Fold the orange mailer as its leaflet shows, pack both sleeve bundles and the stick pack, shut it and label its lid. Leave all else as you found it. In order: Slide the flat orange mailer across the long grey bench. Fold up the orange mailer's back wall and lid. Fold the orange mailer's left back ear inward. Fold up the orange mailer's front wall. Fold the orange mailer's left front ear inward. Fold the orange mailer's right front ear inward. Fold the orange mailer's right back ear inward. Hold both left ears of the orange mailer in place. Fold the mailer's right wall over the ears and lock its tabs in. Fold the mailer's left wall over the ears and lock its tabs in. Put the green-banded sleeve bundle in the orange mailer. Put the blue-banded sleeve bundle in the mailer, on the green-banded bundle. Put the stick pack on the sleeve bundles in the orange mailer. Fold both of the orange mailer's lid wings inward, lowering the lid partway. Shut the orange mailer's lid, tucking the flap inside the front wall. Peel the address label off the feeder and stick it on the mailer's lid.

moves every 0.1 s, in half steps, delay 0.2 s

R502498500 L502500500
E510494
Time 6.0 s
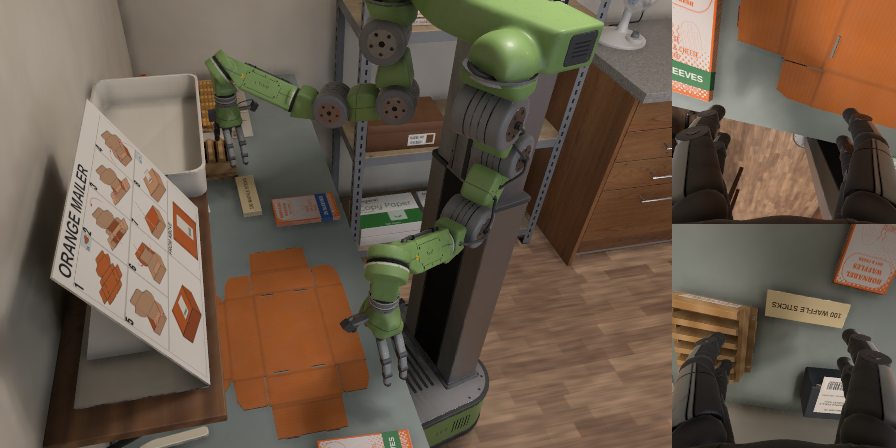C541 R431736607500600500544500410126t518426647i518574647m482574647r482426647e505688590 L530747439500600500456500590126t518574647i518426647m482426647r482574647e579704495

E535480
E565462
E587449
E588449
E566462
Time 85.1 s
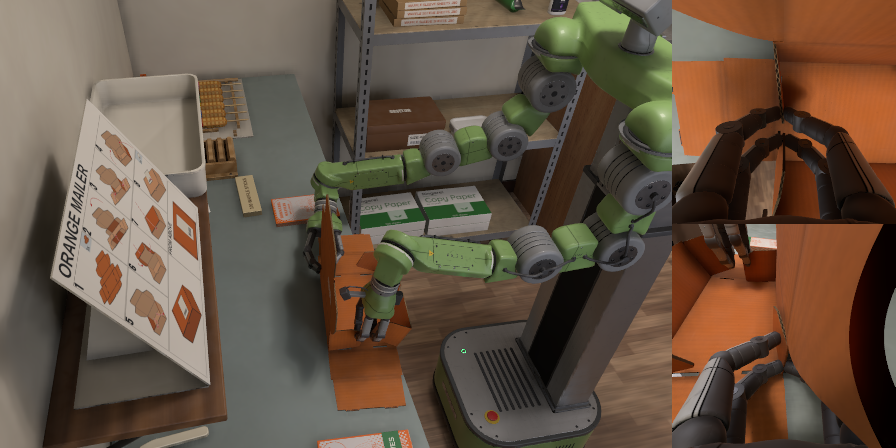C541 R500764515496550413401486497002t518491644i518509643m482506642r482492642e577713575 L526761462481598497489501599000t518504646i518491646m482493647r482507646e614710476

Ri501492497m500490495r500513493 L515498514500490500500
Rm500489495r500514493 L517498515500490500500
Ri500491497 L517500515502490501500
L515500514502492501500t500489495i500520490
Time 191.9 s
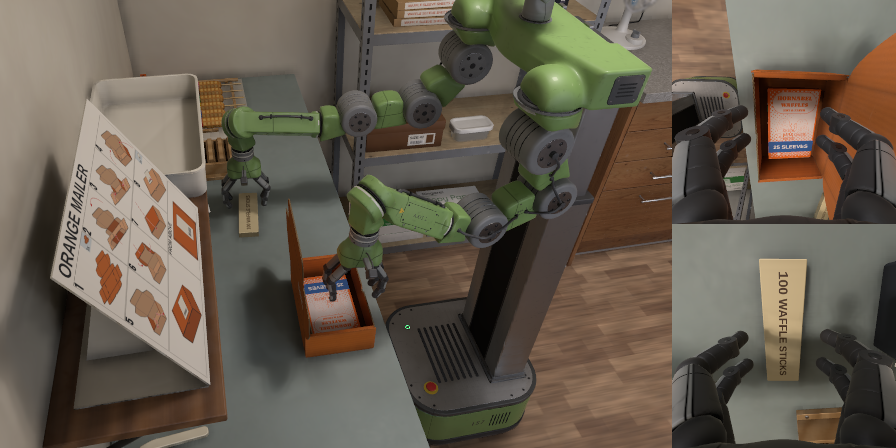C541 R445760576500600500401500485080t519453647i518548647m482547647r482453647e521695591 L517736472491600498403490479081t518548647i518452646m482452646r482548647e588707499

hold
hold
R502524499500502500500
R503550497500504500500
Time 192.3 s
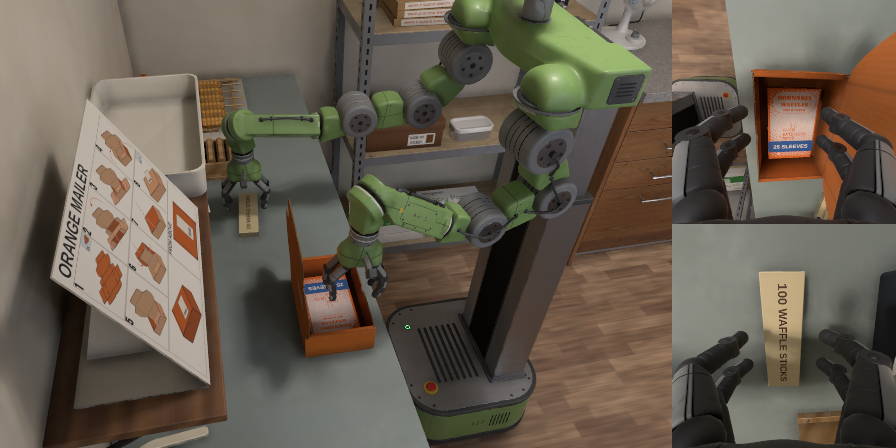C541 R445760575500600500401500486079t519453647i518547647m482547647r482453647e521695591 L517736472490600497403490479081t518548647i518452646m482452646r482548647e588707499

R503556497500504500500
R501538496499504502500
R502518499
hold
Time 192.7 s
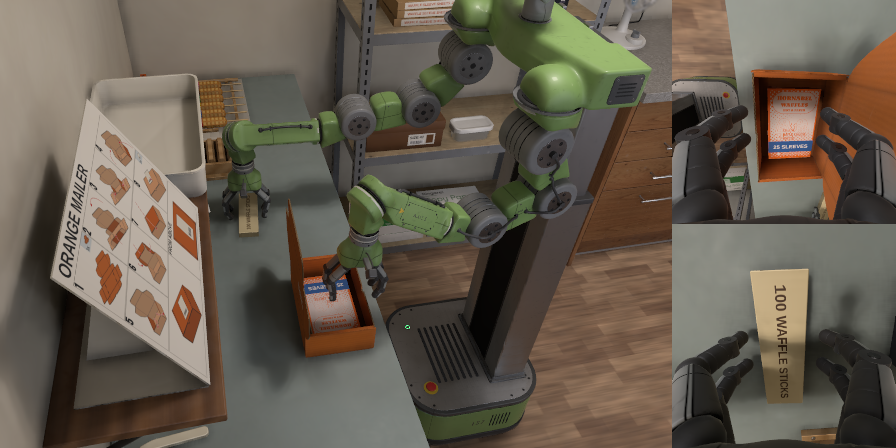C541 R445769575500600500401500489079t519453647i518547647m482547647r482453647e520697590 L517736472490600497403490479081t518548647i518452646m482452646r482548647e588707499

hold
Rt500502500i500497500m500497500r500502500
R502500501t500504500i500495500m500495500r500504500
Ri500495500m500495500
Rt500504500i500495500m500495500r500505500
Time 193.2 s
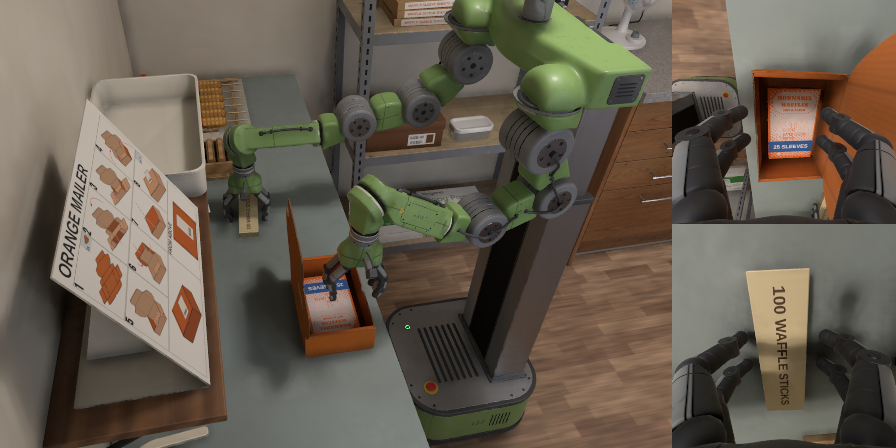C541 R445770575500600500401500489077t519454647i518546647m482546647r482454647e521697590 L517736472490600497403490479081t518548647i518452646m482452646r482548647e588707499

Rt500505500i500495500m500495500r500505500
Ri500495500m500495500r500505500
Rt500505500i500495500m500495500r500505500
Rt500505500i500495500m500495500r500505500
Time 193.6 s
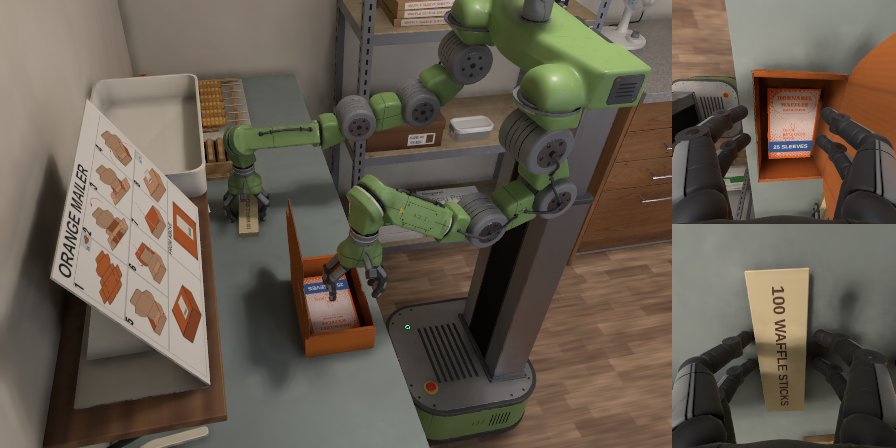C541 R445770575500600500401500489065t519459647i518540647m482540647r482460647e520697590 L517736472490600497403490479081t518548647i518452646m482452646r482548647e588707499

Rt500505500i500495500m500495500r500505500
Rt500505500i500495500m500495500r500505500
Rt500505500i500495500m500495500r500505500
Rt500501500i500499500m500499500r500502500
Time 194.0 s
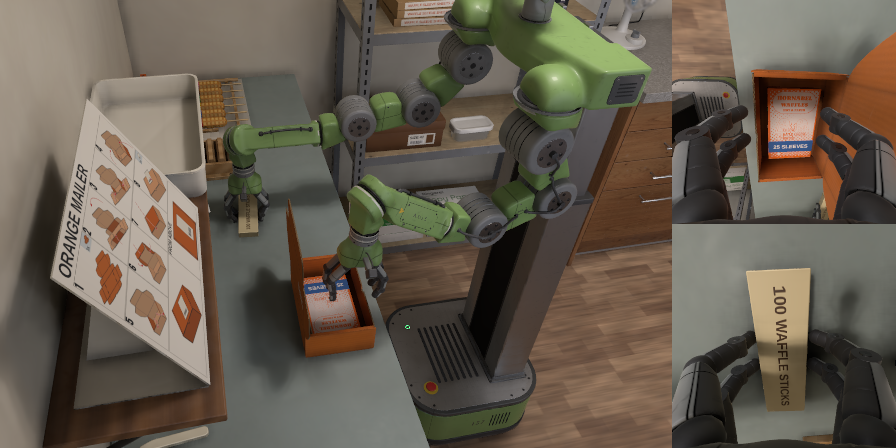C541 R445770574500600500401500489054t519465647i518535647m482535647r482465647e520698590 L517736472490600497403490479081t518548647i518452646m482452646r482548647e588707499

Rt500504499i500494499m500494499r500507499
Rt500507498i500488497m500488497r500512497
Rt500510498i500485497m500485497r500515497
Rr500514497
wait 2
R504454501
R504412501
R502386501
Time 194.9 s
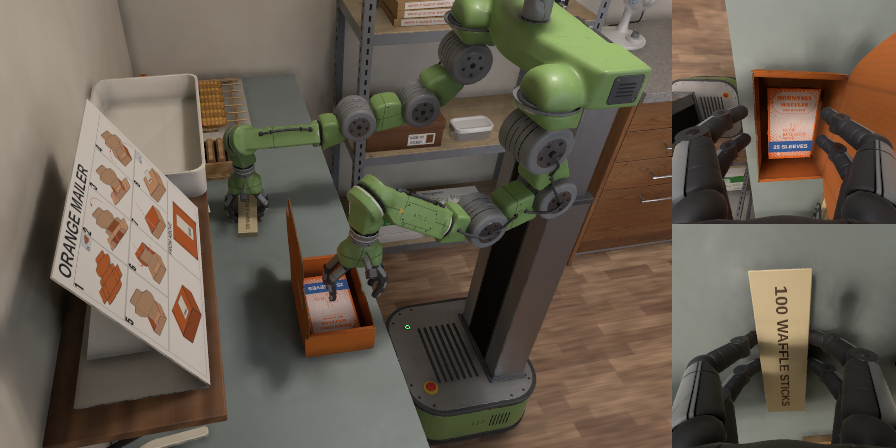C541 R445770575500600500401500489050t519467646i518532646m482533646r482467647e521697590 L517736472490600497403490479081t518548647i518452646m482452646r482548647e588707499

R508390502e500458500
R528402510500498500500e517482507
R556422523499496502500
R581448535499496504500
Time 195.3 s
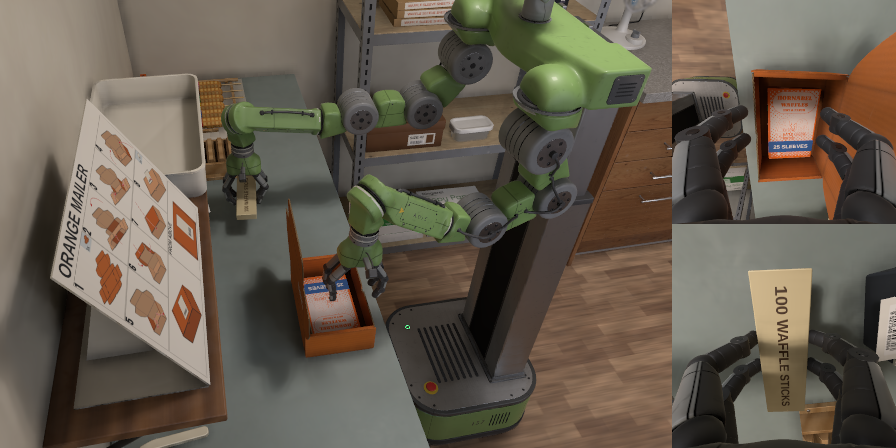C541 R446748575499600500401499489050t519467646i518532646m482533646r482467647e523691591 L517736472491600497403490479081t518548647i518452646m482452646r482548647e588707499

R594462541499496504500
R602474543499494504500
R601482545499494504500
R601488545499494502500
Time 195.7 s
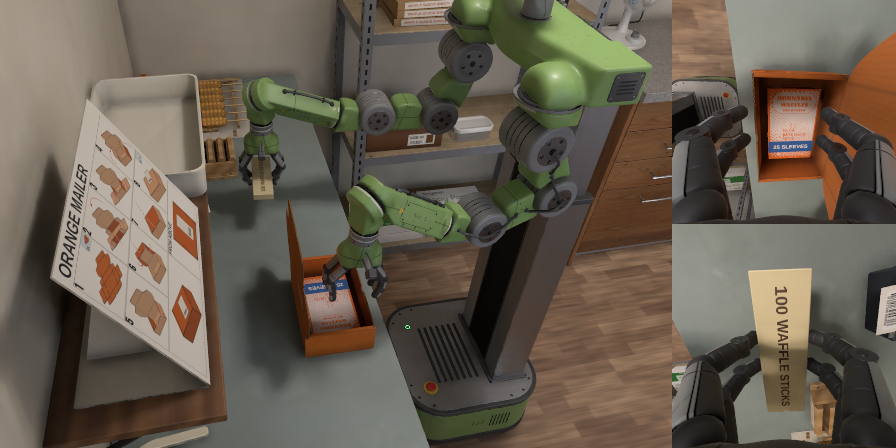C541 R461738581495600499401495486050t519467646i518532646m482533646r482467647e541697596 L517736472491600498403490479081t518548647i518452646m482452646r482548647e588706499

R601492545501494502500e595524524
R602494543501494504500
R597496539499494504500
R565496528
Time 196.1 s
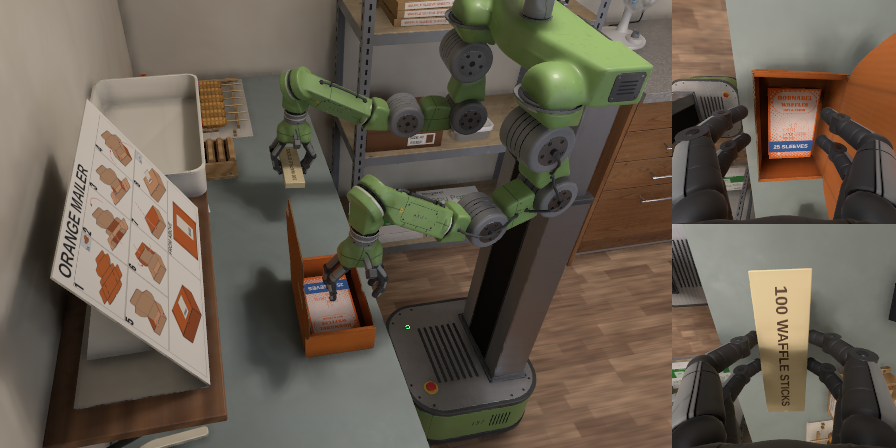C541 R481736590491600498402490481050t519467646i518532646m482533646r482467647e561702601 L517736472491600498403490479081t518548647i518452646m482452646r482548647e588707499

Re514522502
hold
R500500500
hold
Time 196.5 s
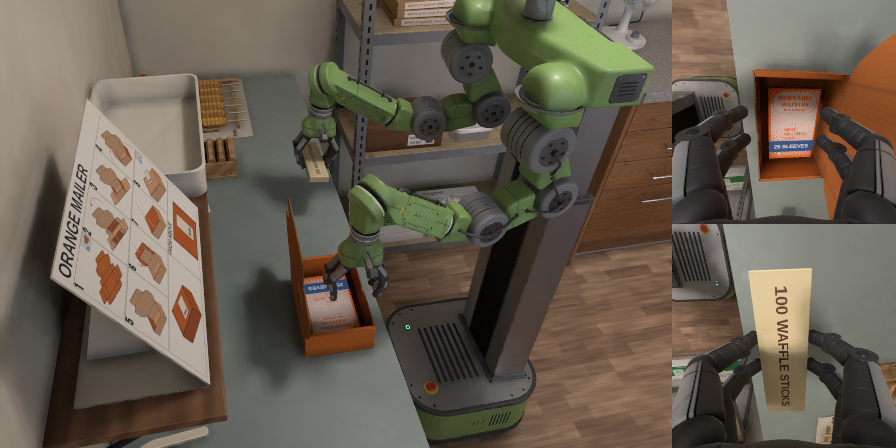C541 R492736594489599497403489479050t519467646i518532646m482533646r482467647e569704603 L518736472490600497403490479081t518548647i518452646m482452646r482548647e588707499

hold
hold
hold
hold
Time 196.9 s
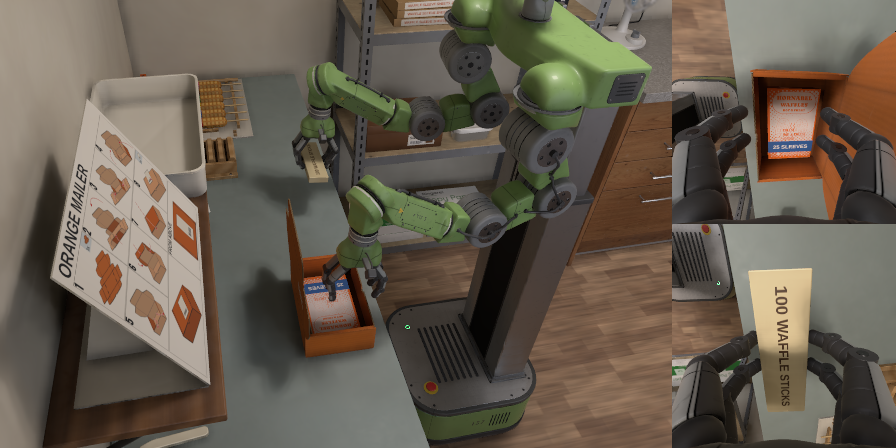C541 R492736594490599497403489479050t519467646i518532646m482533646r482467647e569704603 L517736472490600497403490479081t518548647i518452646m482452646r482548647e588707499

R500500500
R502500501
hold
hold
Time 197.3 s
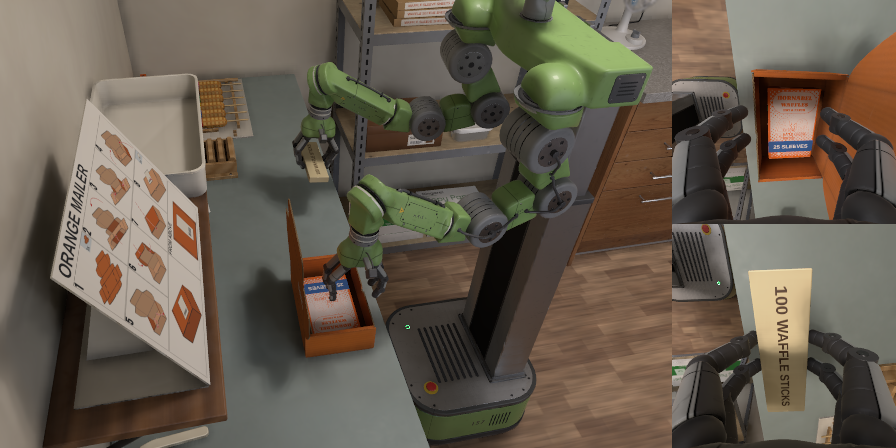C541 R492736594490599497403489479050t519467646i518532646m482533646r482467647e569704603 L517736472490600497403490479081t518548647i518452646m482452646r482548647e588707499

hold
B499503500
B496513500
B492528501
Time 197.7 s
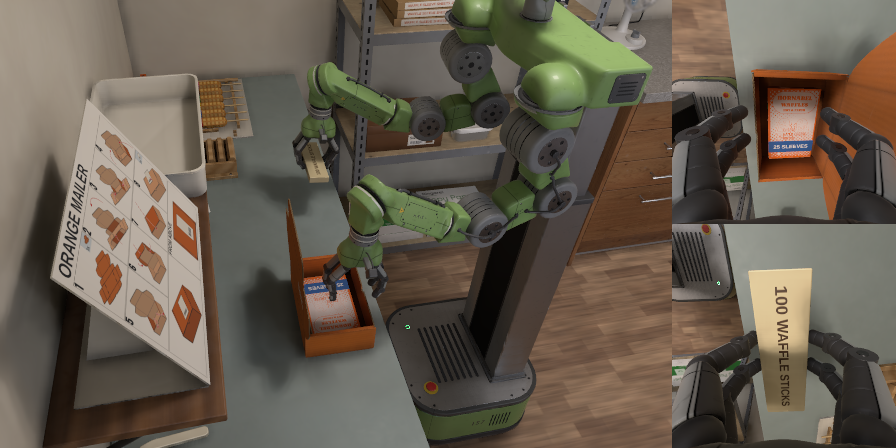C541 R492736594490599497403489479050t519467646i518532646m482533646r482467647e569704602 L517736472490600497403490479081t518548647i518452646m482452646r482548647e588707499

R506496495502500501500 B488542501
B484552501
B482558501
R503496497 B482559502
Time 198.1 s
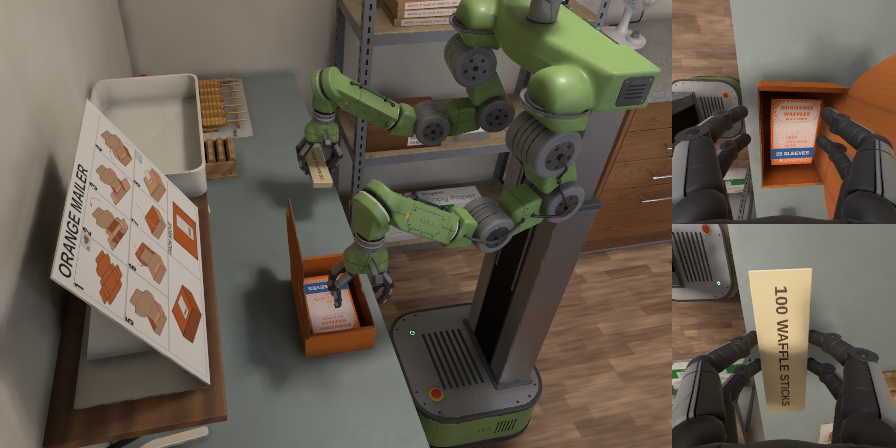C541 R498737584490599497403490479050t519467646i518532646m482533646r482467647e577704589 L523736462491600497403490479081t518548647i518452646m482452646r482548647e596707485

B484556502
B486548501
R498502506 B489536501
B493522501
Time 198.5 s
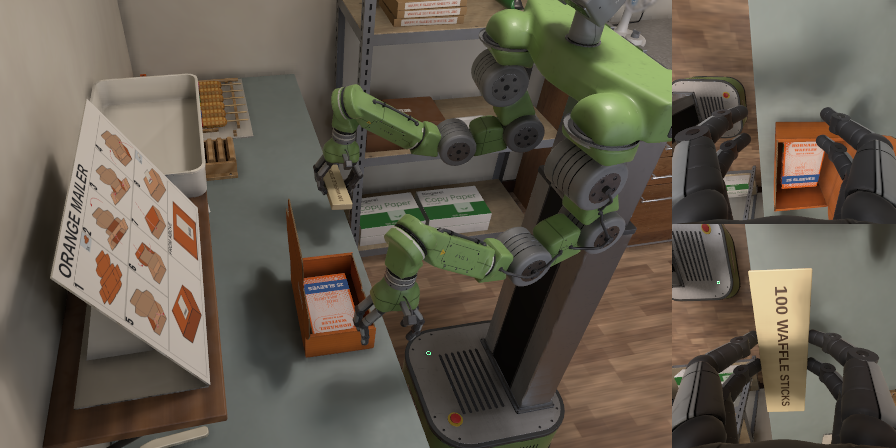C541 R510736560490599498403489479050t519467646i518532646m482533646r482467647e588704567 L536736438490599498403490478081t518548647i518452646m482452646r482548647e607707464

hold
hold
hold
hold
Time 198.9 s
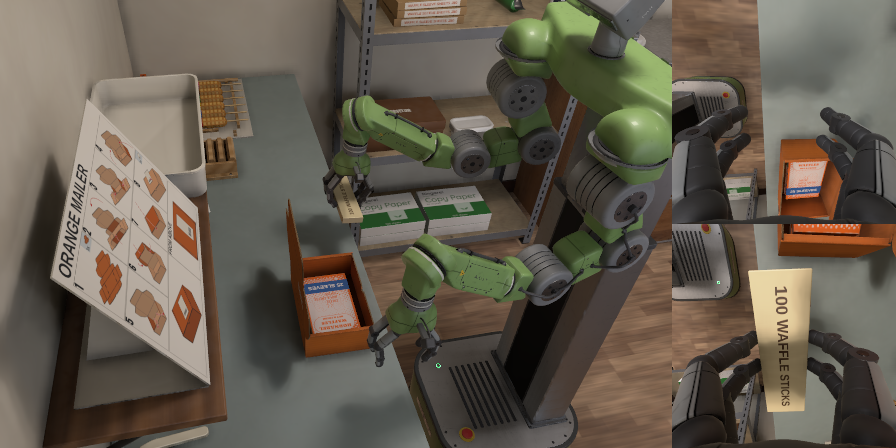C541 R514736553490599498403490479050t519467646i518532646m482533646r482467647e591704562 L540736431490600498403490478081t518548647i518452646m482452646r482548647e610707459

hold
hold
hold
hold
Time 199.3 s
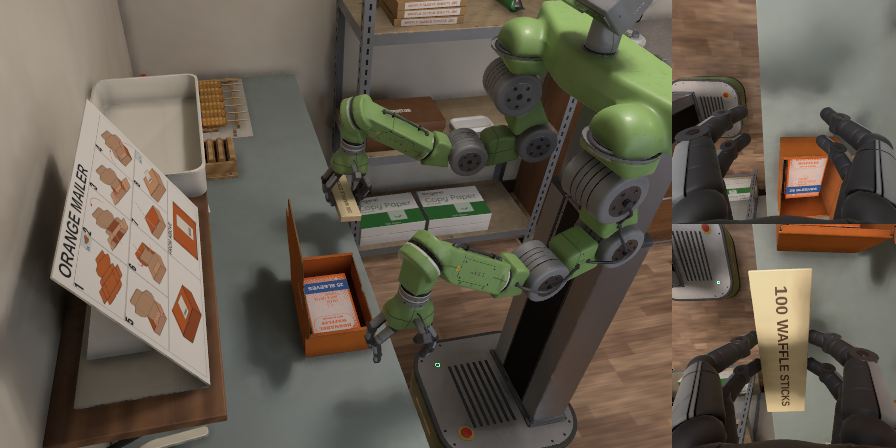C541 R513736554490599498403490479050t519467646i518532646m482533646r482467647e591704562 L540736432491600497403490478081t518548647i518452646m482452646r482548647e611707459

hold
R488510459501500496500e477504487
R475520413500502492500e454500471
R468524386501502490500e443494460
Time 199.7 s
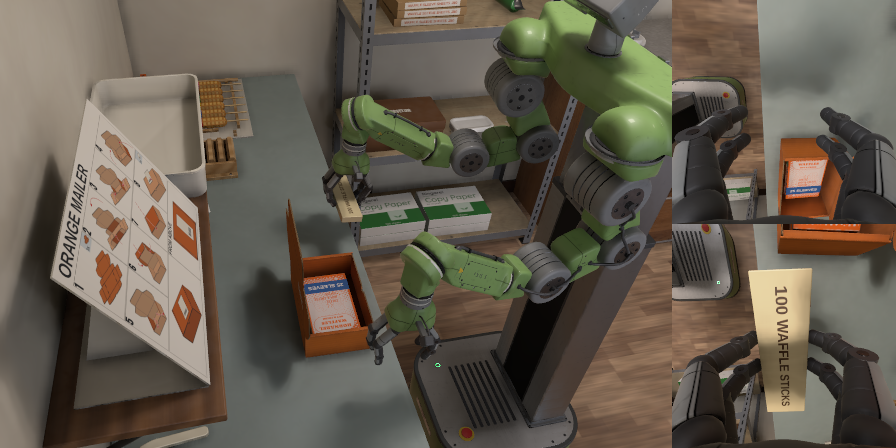C541 R514736553490599498403490479050t519467646i518532646m482533646r482467647e589704562 L540736432490600497403490478081t518548647i518452646m482452646r482548647e610707459

R473520383502502492500
R482518381502502494500
R490514382499502496500
R502510384499500498500
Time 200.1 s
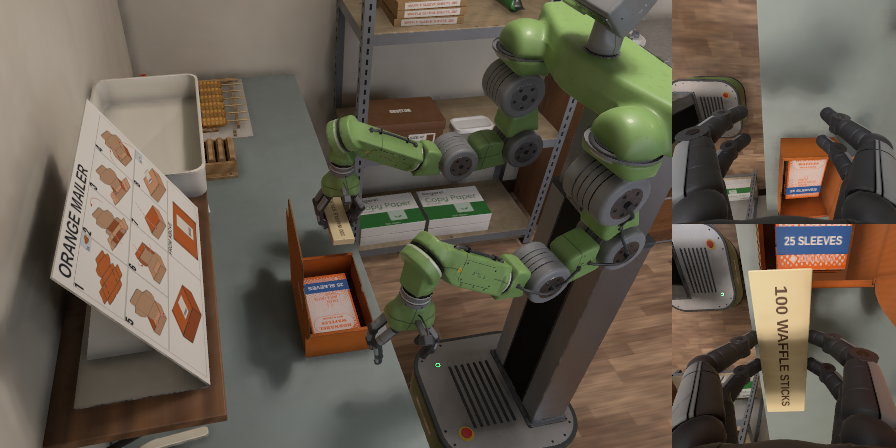C541 R508742531497600500402497480050t519467646i518532646m482533646r482467647e578702553 L540736431491600497403490478081t518548647i518452646m482452646r482548647e611707459

R510506384499500498500
R519502382
R519504384
R499518399
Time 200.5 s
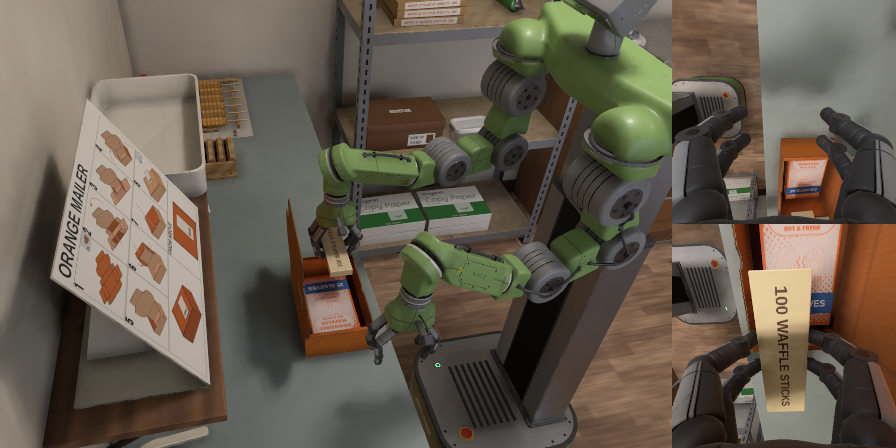C541 R508744507500600500402500481050t519467646i518532646m482533646r482467647e573699542 L540736432490600497403490478081t518548647i518452646m482452646r482548647e611707459

R477530424
R476524457
Re486508485
hold
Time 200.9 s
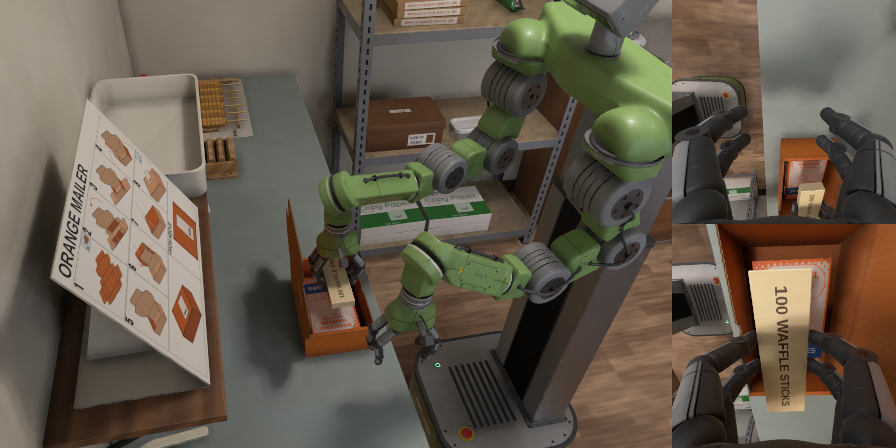C541 R507748488500600501402501480050t519467646i518532646m482533646r482467647e568697533 L540736431490600497403490478081t518548647i518452646m482452646r482548647e611707459

hold
hold
hold
R499500502
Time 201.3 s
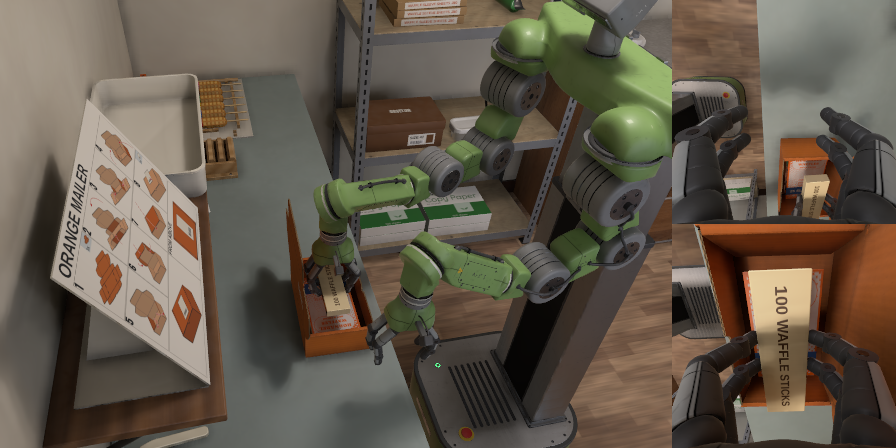C541 R506749487500600500402500480050t519467646i518532646m482533646r482467647e568698533 L540736431490599497403490478081t518548647i518452646m482452646r482548647e611707459

hold
R499498502
R501496502500500500500
hold
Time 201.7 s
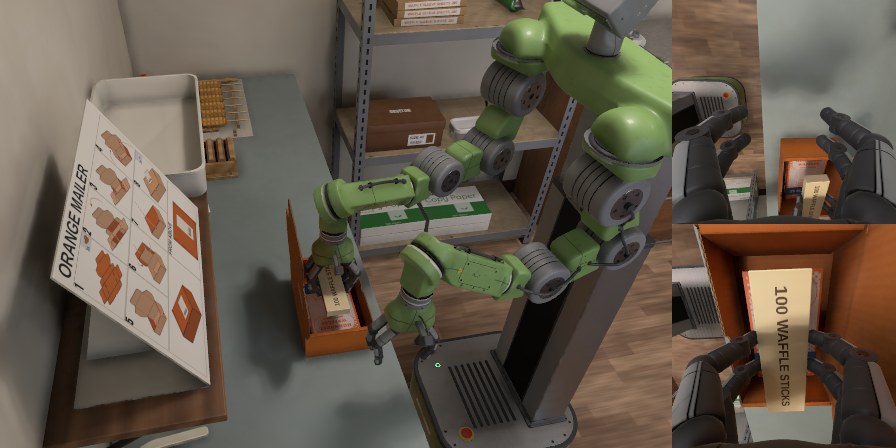C541 R505749487500600500402500480050t519467646i518532646m482533646r482467647e568698533 L540736431491600497403490478081t518548647i518452646m482452646r482548647e611707459

hold
R499520502
R496540501
R498552501
R499548502
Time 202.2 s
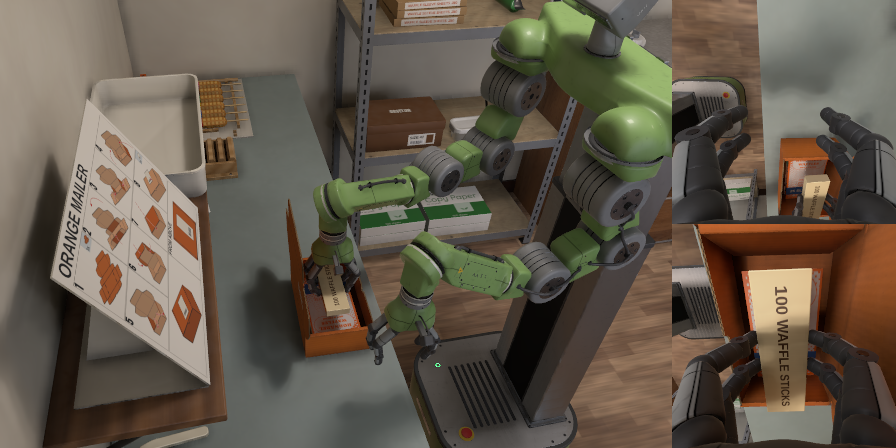C541 R505752487500600500402500480050t519467646i518532646m482533646r482467647e567700533 L540736431490600497403490478081t518548647i518452646m482452646r482548647e611707459

R501540502
R502528501t500507499i500490498m500490498r500510498
R502514501t500502500i500497500m500497500r500503500
Rt500499500i500501500m500501500r500499500
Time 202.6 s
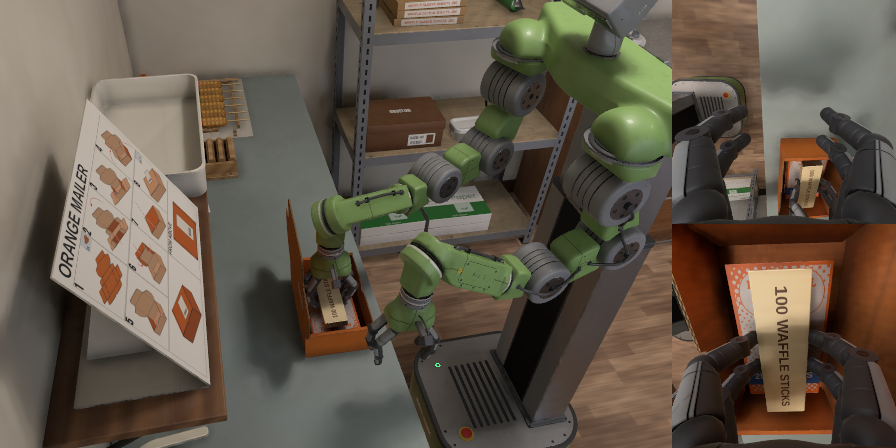C541 R505761487500600500402500481050t519467646i518532646m482533646r482467647e567703533 L540736431490600497403490478081t518548647i518452646m482452646r482548647e611707459

Rt500499500i500501500m500501500r500499500
Rt500498500i500502500m500502500r500498500
Rt500498500i500502500m500502500r500498500
Rt500494500i500506500m500506500r500494500
Rt500494500i500507500m500507500r500494500
hold
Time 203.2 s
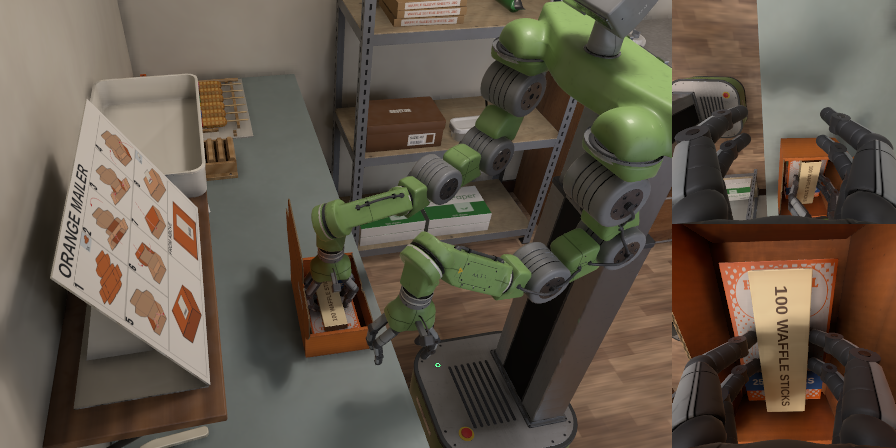C541 R505762487500600500402500480056t519463647i518535647m482535647r482464647e567704533 L540736431490600497403490478081t518548647i518452646m482452646r482548647e611707459

hold
hold
hold
R502452501e495486496
R506408502
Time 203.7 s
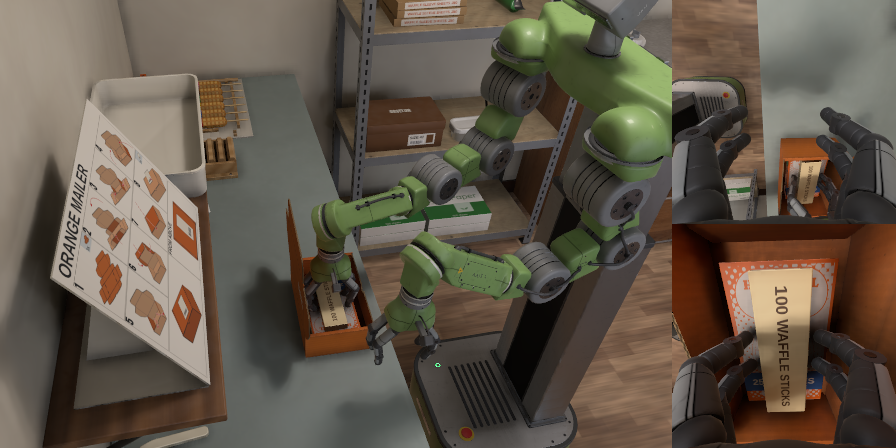C541 R505762487500600500402500480067t519458647i518541647m482542647r482459647e567704533 L540736431490600497403490478081t518548647i518452646m482452646r482548647e611707459

R524390510500498500500
R549410523501492498500t500501500m500499500
R562434544500470500500
R562460563502446501500i500499500r500501500
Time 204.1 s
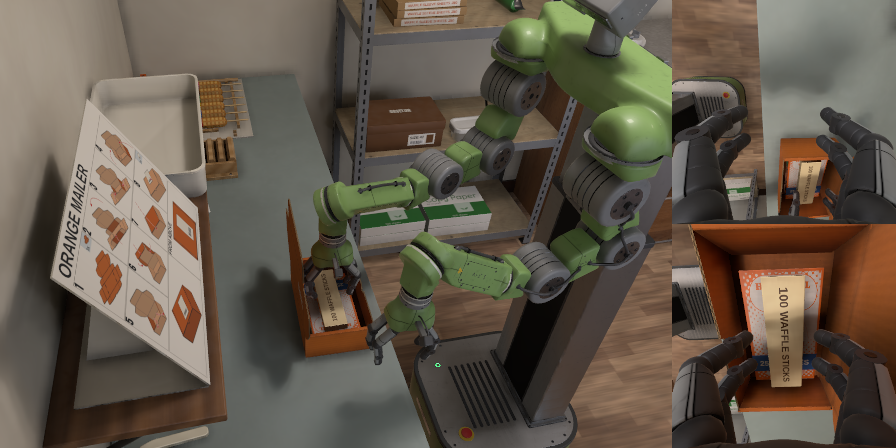C541 R508746488500600500402500479068t519458647i518542647m482542646r482459647e570697534 L540736431491600498403490478081t518548647i518452646m482452646r482548647e611707459

R551478572502428501500t500504500i500494500m500494500r500506500
R535486569502420501500t500502500i500498500m500498500r500502500
R520492565502418501500t500504500i500495500m500494500r500505500
R512494562504416501500t499500500i500501500m500501500r500499500
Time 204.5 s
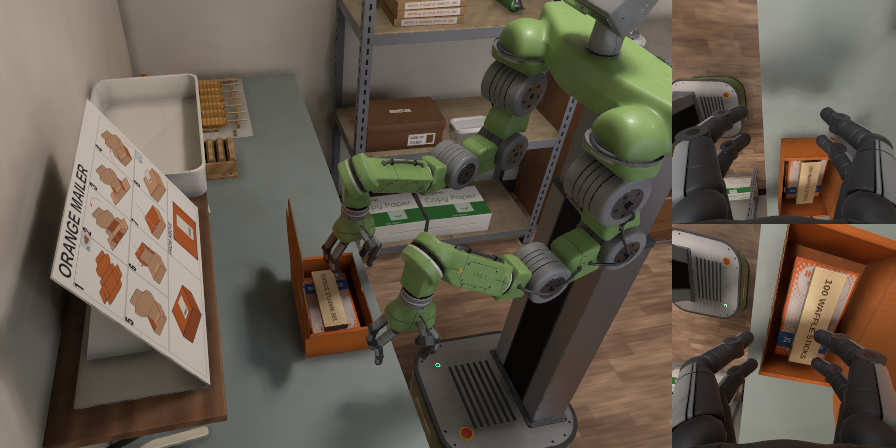C541 R519738500498600499417498444063t519460647i518539647m482539647r482461647e581700544 L540736431490600498403490478081t518548647i518452646m482452646r482548647e611707459

R509496559503416503500m500501500
R507496559503418503500t499500500i500501500m500501500r500499500
R503496557503420503500
R501496559503418503500t501500500r500501500
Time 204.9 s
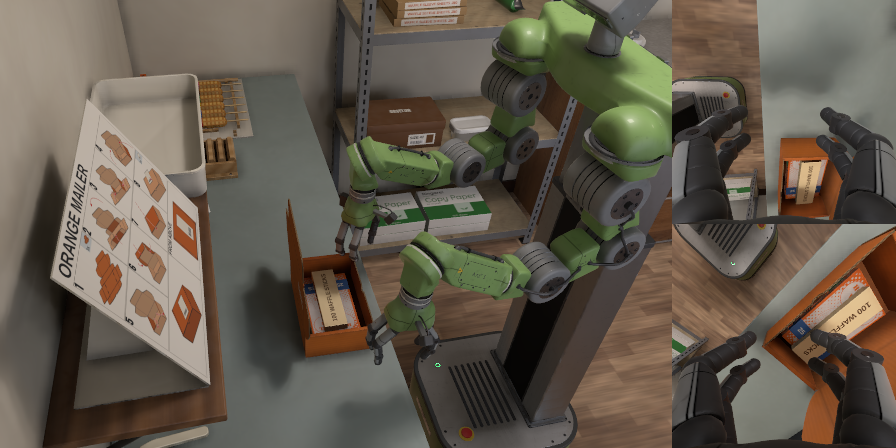C541 R521737513496600499469497405061t518462647i518539647m482538647r482462647e585704550 L540736431491600498403490478081t518548647i518452646m482452646r482548647e611707459

R497498558505418504500t501504499i500494499m500494499r500506499
R496498555505418504500t500502500i500498500m500498500r500502500
R494498555505418504500t500504500i500495500m500495500r500505500
R493498556505418504500t500500501i500500501m500500501r500501500
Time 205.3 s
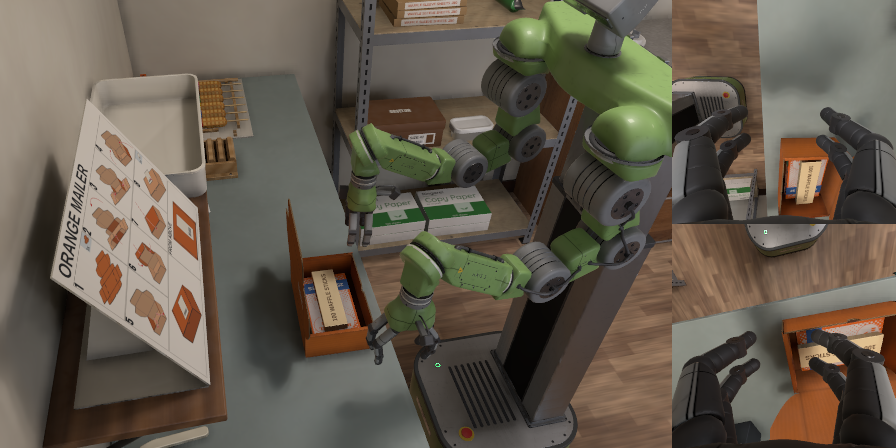C541 R520737524495600498519499402057t519464646i518536646m482536646r482464646e588706554 L540736432490600497403490478081t518548647i518452646m482452646r482548647e611707459

R491498556507418504500r500499500
R489498555507418504500t500501500r500499500
R487498555507418504500t500501500
R487498555507418504500i500499500m500499500r500501500
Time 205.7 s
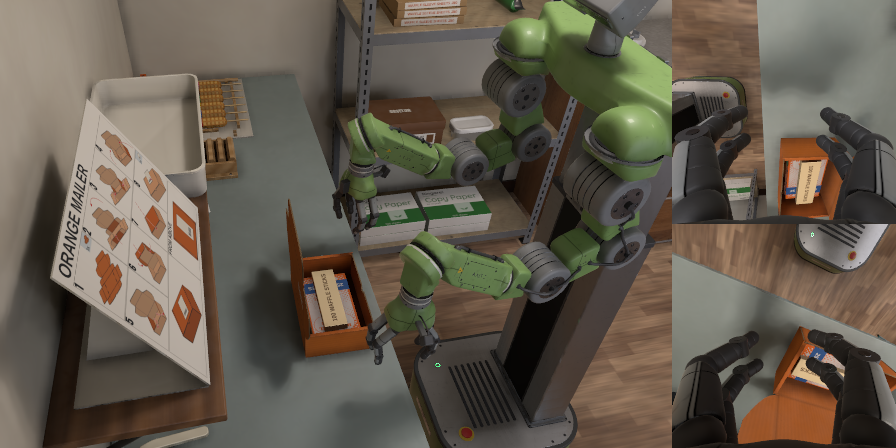C541 R519737535493600498569503428055t519464647i518535647m482535647r482465647e589707558 L540736432490600497403490478081t518548647i518452646m482452646r482548647e611707459

R487500555507418504500t500501500
R487498555507418504500t500502500i500498500m500498500r500502500
R485498554507418504500t500504499i500494499m500494499r500505499
R485498550507424504500t500501500i500498500m500499500r500501500
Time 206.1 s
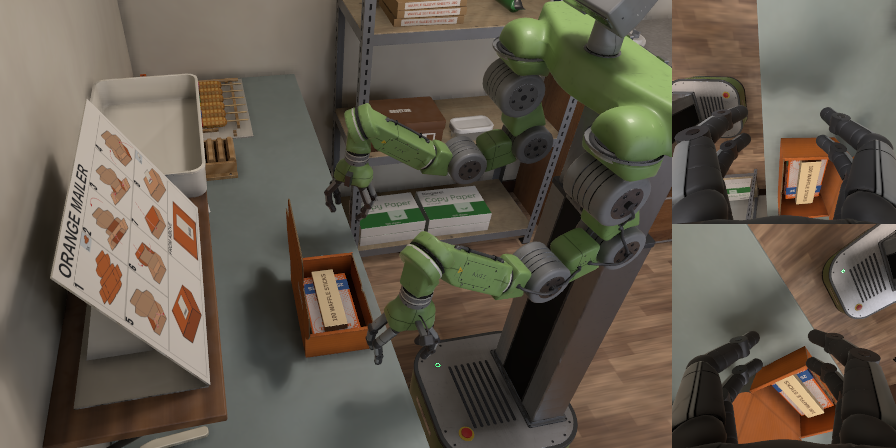C541 R515737546492600498597508478053t518466647i518535647m482535647r482466647e588708561 L540736432490600497403490478081t518548647i518452646m482452646r482548647e611707459

R490500533505450504500
Rm500502500
Ri500501500
hold
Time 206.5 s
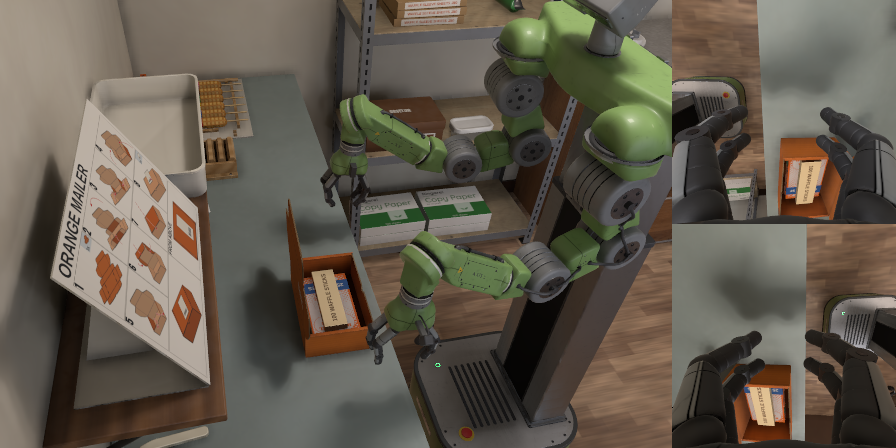C541 R513737554490599497597510521049t518467647i518532647m482532647r482467646e587709562 L540736432490600497403490478081t518548647i518452646m482452646r482548647e611707459

hold
hold
hold
R502498499
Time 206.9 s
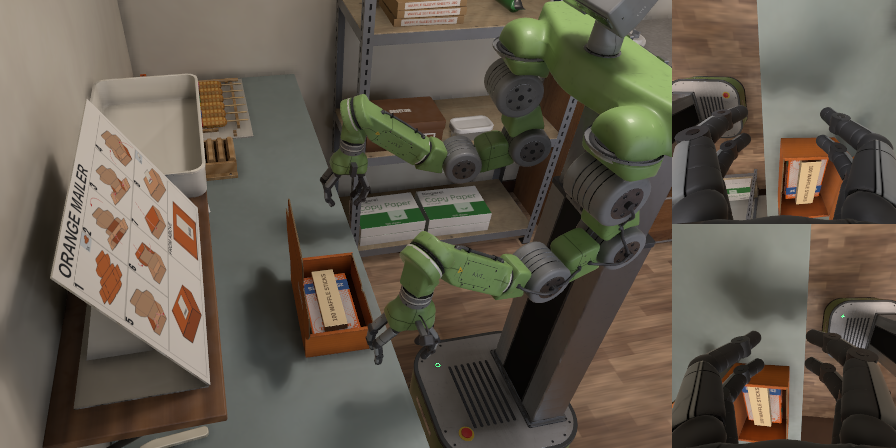C541 R513736554490599498597510521050t518467647i518533647m482533647r482467647e587709562 L540736432490600497403490478081t518548647i518452646m482452646r482548647e611707459

hold
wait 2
B496502499
B484506497
B470512494
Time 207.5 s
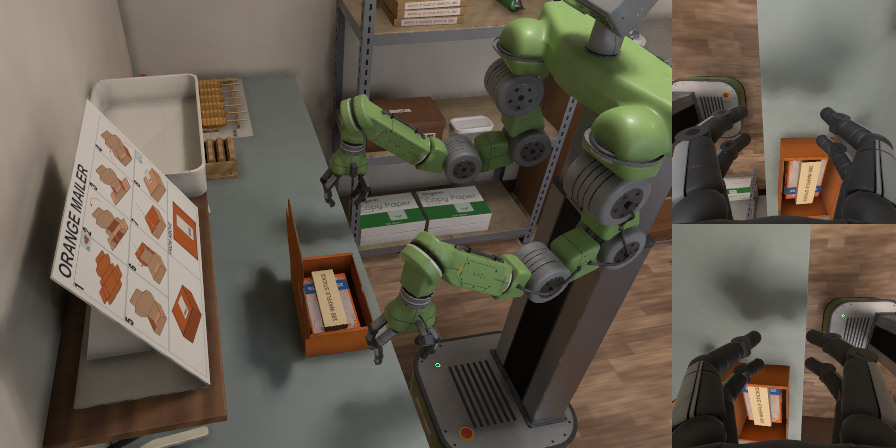C541 R513736554490599498597510521050t518467647i518533647m482533647r482467647e588709562 L540736432490600497403490478081t518548647i518452646m482452646r482548647e611707459

B461515493
B462515493
B473510495
hold
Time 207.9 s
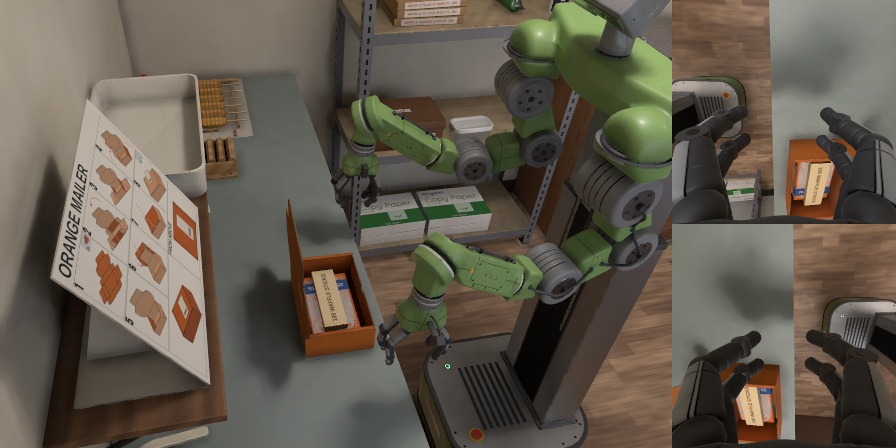C541 R526736554490599498598510519050t518467647i518533647m482533647r482467647e603709561 L551736431490600497403490479081t518548647i518452646m482452646r482548647e625707458

hold
R480512505
hold
hold
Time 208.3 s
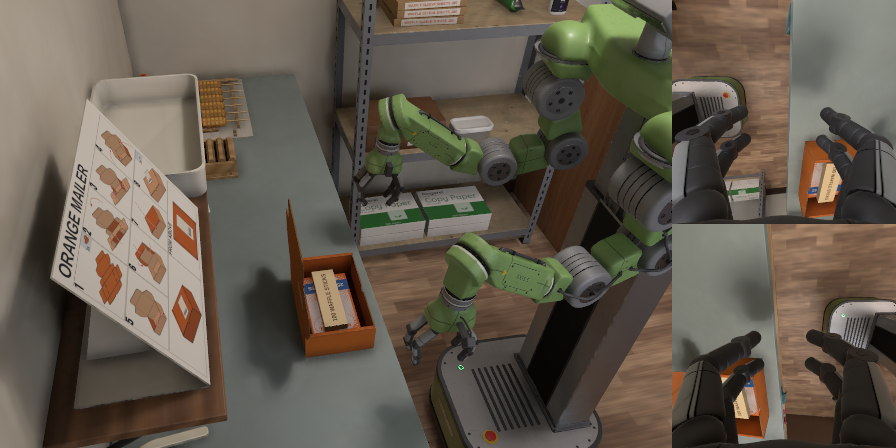C541 R532736554490599498598510519050t518467647i518533647m482533647r482467647e605709560 L556736431490599498403490480081t518548647i518452646m482452646r482548647e626707457

hold
hold
hold
hold
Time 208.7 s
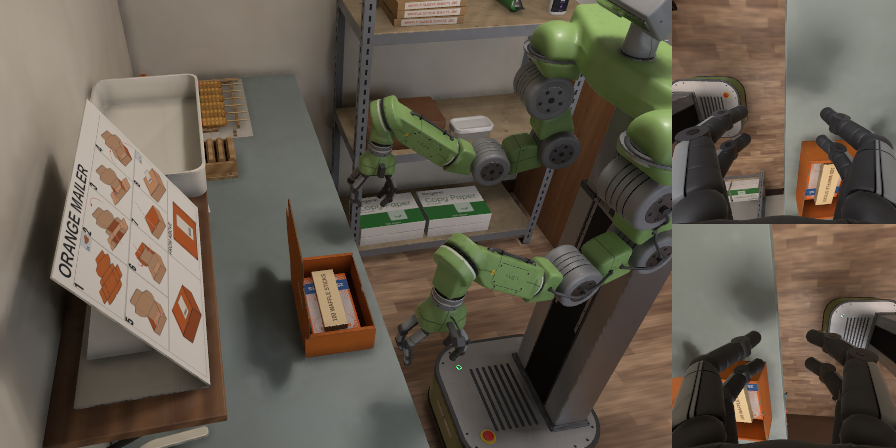C541 R532736554490599498598510519050t518467647i518533647m482533647r482467647e606709561 L556736431490599498403490480081t518548647i518452646m482452646r482548647e627707457

hold
L497488512499500502500t500499500i500502500m500502500r500498500
L495476519499500504500i500503500m500503500r500497500
L491470524499500504500t500495500i500509500m500509500r500491500
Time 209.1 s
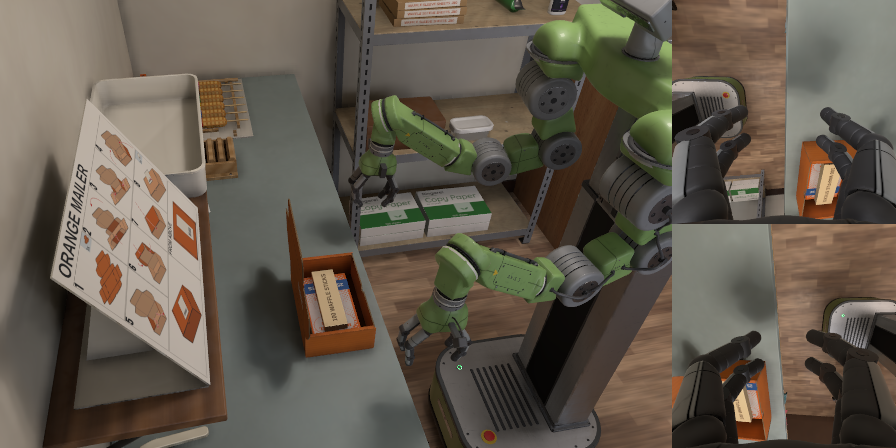C541 R531737554490600498598510519050t518467647i518533647m482533647r482467647e606709560 L555736431491600498403490480080t518548647i518452646m482452646r482548647e627706457

L487472523499500504500t500496500i500504500m500504500r500496500
L483474524501500504500i500505500m500505500r500495500
L479474523501500504500t500495500i500505500m500505500r500495500
L477474523499500504500
